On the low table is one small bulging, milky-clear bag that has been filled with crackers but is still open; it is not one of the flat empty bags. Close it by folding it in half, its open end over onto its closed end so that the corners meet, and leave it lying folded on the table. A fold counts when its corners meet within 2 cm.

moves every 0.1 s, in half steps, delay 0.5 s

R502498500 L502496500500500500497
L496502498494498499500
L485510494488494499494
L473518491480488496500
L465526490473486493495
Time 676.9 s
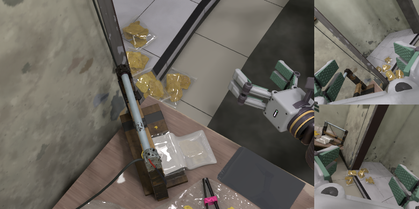C556 R599703547407506464464488592112e744708527 L532702403449507586580540544112e653707393

L461530487468484494500
L457530485466482494494
L457532485466482494500
L459530485466482494495
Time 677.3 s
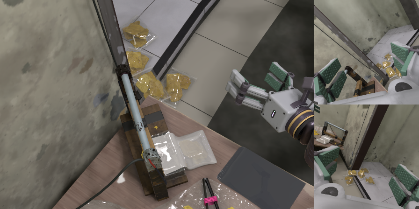C556 R599703547407507464463488592112e744708527 L529705402446515582579542544104e653706391

L459532485467482492500
L460530483467482492495
L460530483466482494500
L459530485466482494495
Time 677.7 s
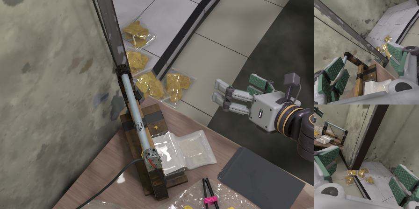C556 R599704547407507464463488592112e744708527 L519712399438536569576549543093e651705387

L459530485466482494500
L457530485466482494495
L460532483467482492500
L460530483467482492495
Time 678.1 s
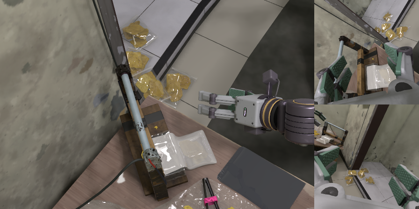C556 R599704547407507464463488592112e744708527 L510720395432555550574555539083e647703383

L460530483466482494500
L457530485466482494495
L460530483467482492500
L460530483466482494497
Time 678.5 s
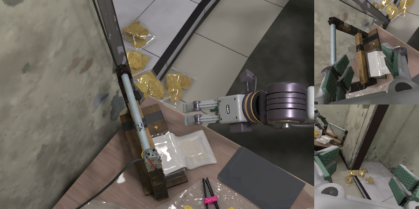C556 R599704547407507464463488592112e744708527 L501727392431567526572561534073e640703381

L465526486470484494500
L473518489476486495500
L483508492484490498500
L494502497
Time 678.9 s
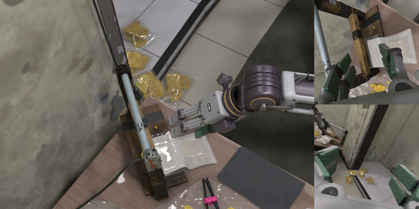C556 R599704547407507464463488592112e744708527 L492734388433574500571565528063e630705384

hold
hold
hold
hold
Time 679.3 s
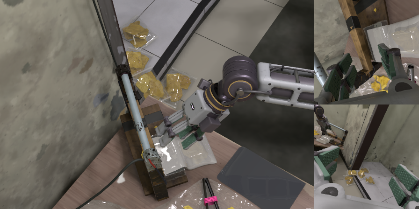C556 R599704547407507464463488592112e744708527 L485739386436574480570567523060e622707388

hold
L502496500
hold
L502494500
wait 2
L503510506500498500500
L503522510
L497532508e495502507
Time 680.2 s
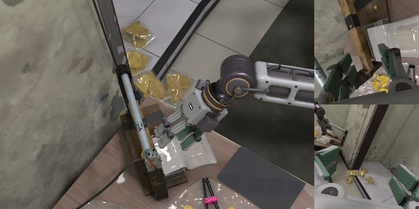C556 R599704547407507464463488592112e744708527 L485739386436574479570567523060e622707388

L492534499e492500503
L492536497e491502505
L496534500500500500500e495504507
L500528500e497502508
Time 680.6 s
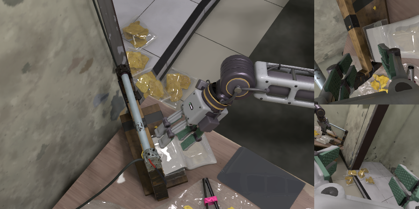C556 R599704547407507464463488592112e744708527 L486742387436574479570567523060e622707390

L502524498500500500503e497502506
L504518500503500494500e494500501
L508514503503500488507e486498496
L504508500504500486500
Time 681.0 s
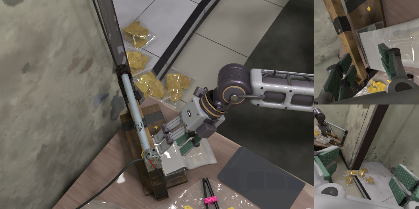C556 R599704547407507464463488592112e744708527 L484750387436574479570567524060e621708391

L502506500506500485491
L504502500506500487500
L508498503503500488482
L510494503503500488500
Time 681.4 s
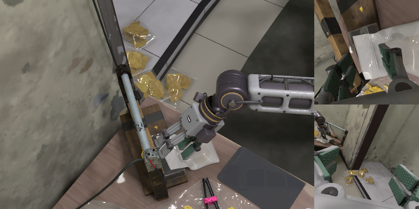C556 R599704547407507464463488592112e745708527 L485755387440577480573564524068e620708391

L510492503503500488487
L512490503503500490500
L515486506503500492490
L515484506503500490490
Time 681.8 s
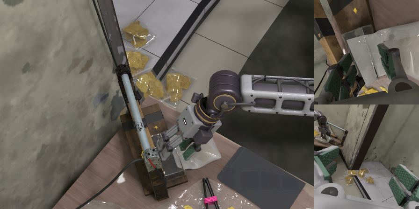C556 R599703547407507464463488592112e745708527 L485757387448584483579555527051e616707391

L513482506503500488490
L514480504506500485490
L514480504506500481490
L516486504504500484491
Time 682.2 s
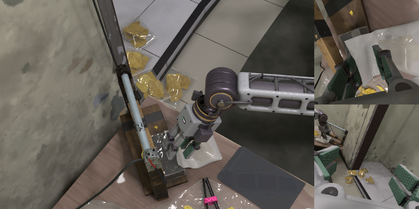C556 R599704547407507464463488592112e745708527 L488755388454588485583548528031e615706390

L515494506503500492494
hold
L504494500
L502494500500500500495
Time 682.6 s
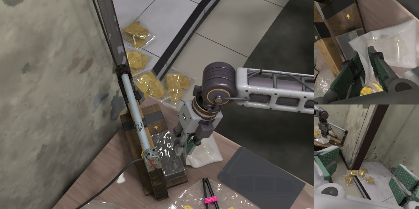C556 R599704547407507464463488592112e745708527 L491752389465593488588537529012e611705389

hold
hold
L506470503
L511444505e505494489
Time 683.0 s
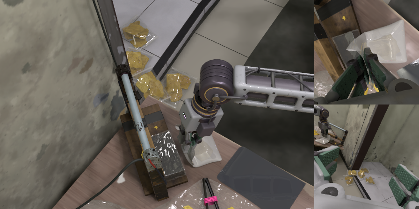C556 R599704547407507464463488592112e745708527 L493752390468594489589534530002e611705389

L515426506e502492484
L512422501e498492486
L507418495e488490486
L501418492
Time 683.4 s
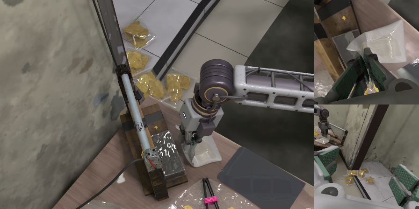C556 R599704547407507464463488592112e745708527 L493750390468594489589534530002e612705389

L497428490
L495442489498502500500
L497466494494516499500
L500486498488534497500
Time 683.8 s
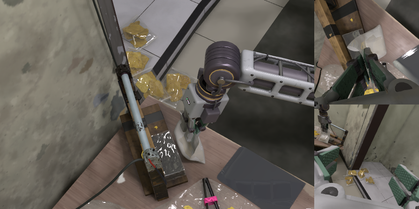C556 R599704547407507464463488592112e745708527 L495734390467594489589534530002e611703386

L502496500481554494500e501472454
L502498500475572491500
L502498500471586489500
L502498500469594488500
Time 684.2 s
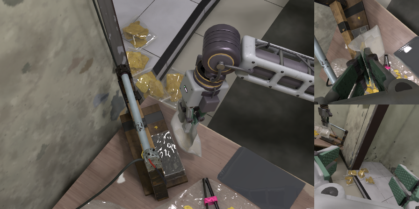C556 R599704547407507464463488592112e744708527 L494722388467594489591534525002e608701383

L504496502469598488500e499444439
L504496502469594490500
L502496500469592490500
L502498500469590488500
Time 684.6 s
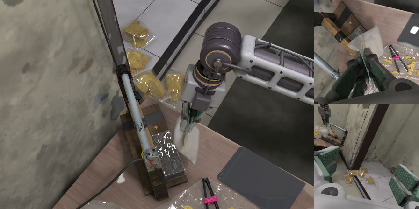C556 R599703547407507464463488592112e745708527 L494722388468594489592528472002e608693373

L502498500471590489500e491444461
L502496500471590491500
L502496498471590491500
L504496500471588491500
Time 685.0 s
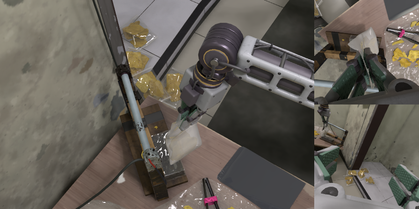C556 R599703547407507464463488592112e745708527 L494722388467594489551508415002e607682361

L502496500471586491500
L502496500471584491500e486450480
L502496500471582491500
L502496500475574491500
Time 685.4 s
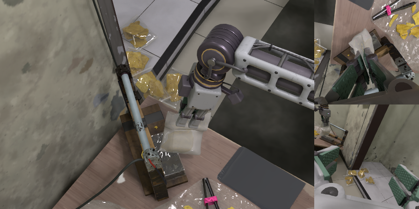C556 R599703547407507464463488592112e744708527 L494722388468594489487484402002e605671354

L502496500481560494500
L502496498485546494500
L502496500488534497500
L502496500494518499500
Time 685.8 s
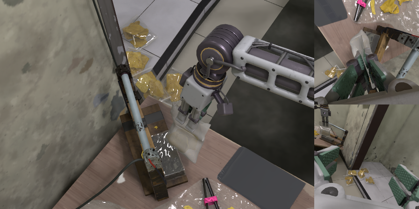C556 R599703547407507464463488592112e745708527 L494722388468594489431469434002e603661350

L502496500
L502496500500500500500
hold
L500496500
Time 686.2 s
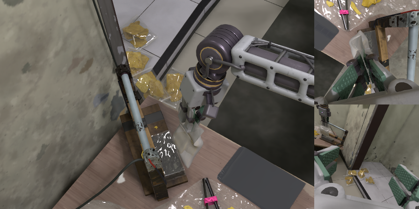C556 R599704547407507464463488592112e745708527 L494722388468594489412466468002e602657349

L492500499503502504500
L482506498507504509500
L482514498507504509500
L486518498507502507500
L498518500505502505500
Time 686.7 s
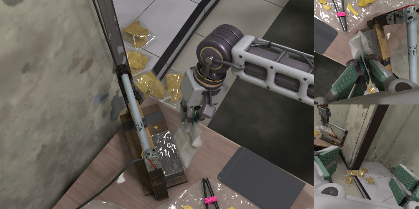C556 R599704547407507464463488592112e745708527 L494722388468594489411466470002e602657348

L510520503504502502500
L517516506e510502497
L523510507
L527504509
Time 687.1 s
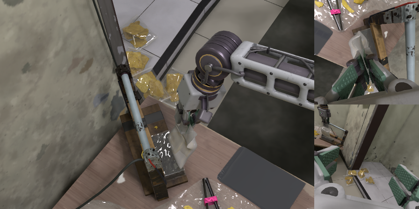C556 R599704547407507464463488592112e745708527 L491726388463593494412463470002e602659349

L527506509
L525508509
L523512507
L521514507500500502500
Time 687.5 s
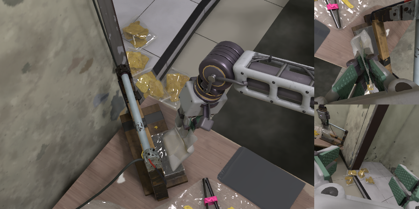C556 R599703547407507464463488592112e745708527 L493730388462592496412463470002e605660348

L521518507
L520520504500500504500
L517518506499500506500
L517518506497500506500
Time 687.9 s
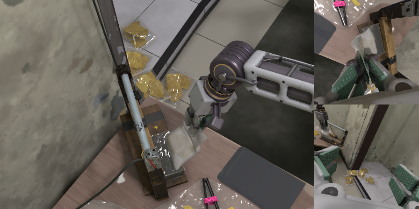C556 R599704547407507464463488592112e745708527 L498732390462592496412462470002e609662348

L518518504497500506500
L518518504497500508500
L520520504497500510500
L518520504497500512500
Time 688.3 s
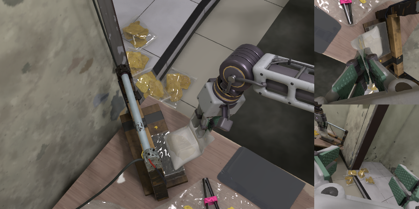C556 R599704547407507464463488592112e744708527 L502737391460591496413460470002e613664348

L516520504496500514500
L514520504494500515500
L514520504494500515500e524516505
L511520505494500515500
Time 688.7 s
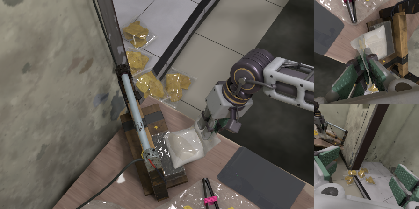C556 R599703547407507464463488592112e744708527 L506742392455589494415456471002e617666348

L512520503496500516500
L506510503497500512500
L504502502
hold
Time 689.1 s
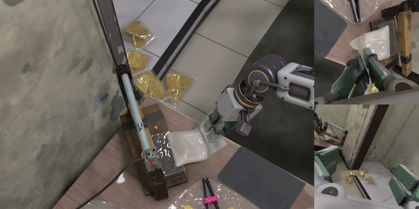C556 R599704547407507464463488592112e744708527 L509747393447584491420446473002e623670349

hold
hold
hold
hold
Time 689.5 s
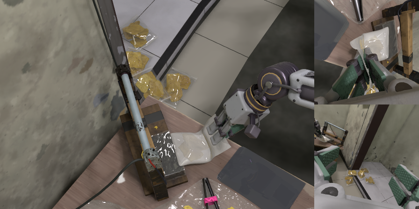C556 R599703547407507464463488592112e744708527 L510751394439579488425438475002e627673350

hold
hold
hold
L498504500498500502500
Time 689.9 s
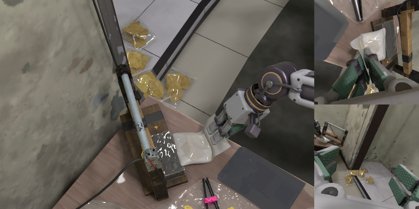C556 R599703547407507464463488592112e744708527 L510751394439579488425439475002e627673350

L496512500497500506500
L494514499497498508500
L494514499495498507500
L494514501495498507500
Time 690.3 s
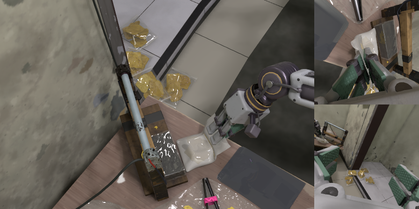C556 R599704547407507464463488592112e744708527 L510751394439579488425439475002e627673350

L492514501495498509500
L494514501493496511500
L496512503492496513500
L498506504495498509500
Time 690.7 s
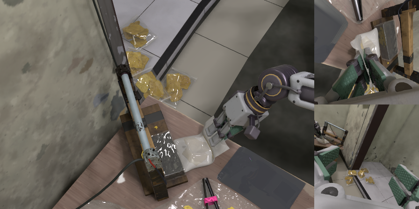C556 R599704547407507464463488592112e744708527 L509754394437576486428435475002e627677353

hold
L502496500
hold
hold
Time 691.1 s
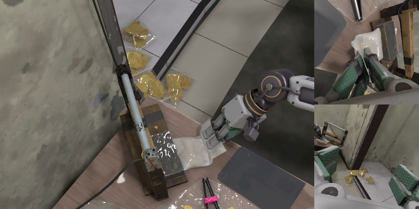C556 R599704547407507464463488592112e744708527 L508758394432571481433429477002e629683357

L502478498503500494500
L502460498506500485500
L500450498507500479500
L500448498507500477500
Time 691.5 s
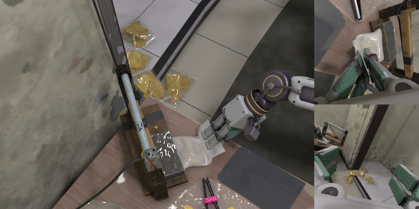C556 R599703547407507464463488592112e744708527 L507758394430569480435427478002e629684358

L497446496509500477500
L491446495509502479500
L485448494509502479500
L483448494508502481500
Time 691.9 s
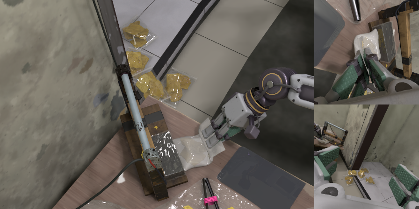C556 R599703547407507464463488592112e744708527 L508754394435574482430433476002e626678354

L481448494506500485500
L481450492504500486500e466474494
L477450493503500488500e466476496
L475452493503500490500e468480500
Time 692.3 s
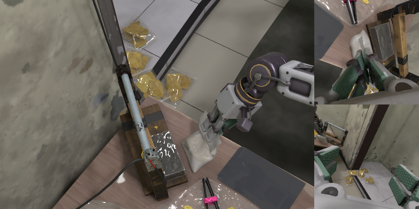C556 R599704547407507464463488592112e744708527 L506743393448584487420446473002e619669349

L467458488503500494500
L463466486
L461476485
L465482488
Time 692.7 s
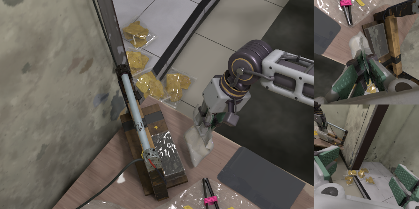C556 R599704547407507464463488592112e744708527 L502733391458590491414457471002e612664348

L481488494
L494494497
hold
hold
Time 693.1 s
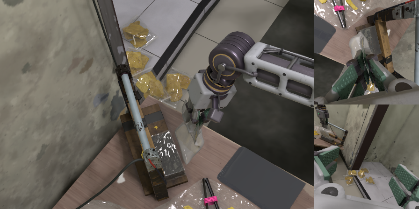C556 R599704547407507464463488592112e744707527 L494725389462592493413461471002e605661349

hold
L498508500
L496520500
L498526500
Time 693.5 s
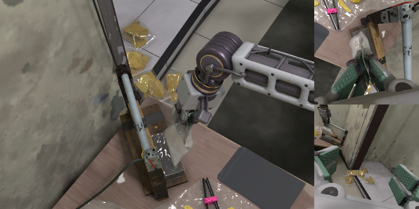C556 R599704547407507464463488592112e744707527 L490724388461592493413461471002e603660349

L506526503
L513522506
L523518509
L525516507
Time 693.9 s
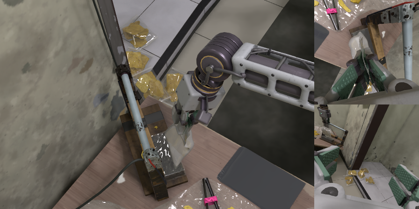C556 R599703547407507464463488592112e745707527 L490726388461592493413461471002e603660350

L525516507
L525518507500500502500
L523518507498500504500e515502496
L521518507498500504500
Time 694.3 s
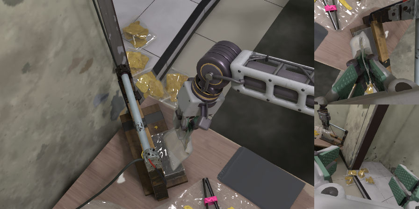C556 R599704547407507464463488592112e745707527 L491732388461592493413461471002e604662350

L519520506500500504500
L519522506499500506500
L519522506497500508500
L519520506497500512500
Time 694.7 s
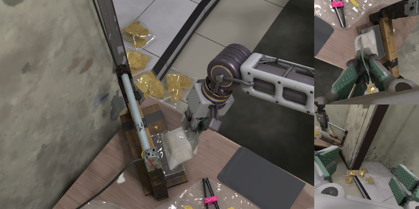C556 R599704547407507464463488592112e745707527 L497736390460591492413460471002e608663349

L518522504497500512500
L516522502496500514500
L514524502494500515500
L514524504494500519500
